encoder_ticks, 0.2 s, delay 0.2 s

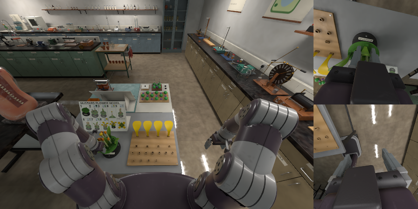R joints 36 7 41 105 0 27 -36, 315 -374 230, 0 0 -100, 0 -100 0, 94. L joints 41 24 37 107 41 8 98, 321 387 152, 12 -1 -99, 0 100 -1, 29. Torso joints 832. Base. Camera 23 0 900, 71 0 -70, 0 -100 0
2459,2133,2517,3239,2047,2352,1638,94,2513,2326,2471,3271,2517,2138,3166,29,832,0,0,2048

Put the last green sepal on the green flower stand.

2458,2133,2517,3238,2047,2352,1639,94,2512,2323,2505,3244,2538,2135,3146,0,832,0,0,2048
